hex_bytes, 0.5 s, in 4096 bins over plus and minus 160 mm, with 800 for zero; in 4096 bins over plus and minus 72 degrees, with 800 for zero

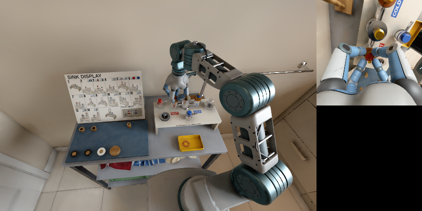R 90 530 505, 0 100 0, -42 0 -91, 29, tips 0 -24 156, 22 0 156, 0 24 157, -23 0 156. Base. Head -5 50. Camera 727, 0 77 64, 100 0 0

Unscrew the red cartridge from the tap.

7FF7F9804806800DDCCEB8007F480D8288008108008118107E4800814800800800800800
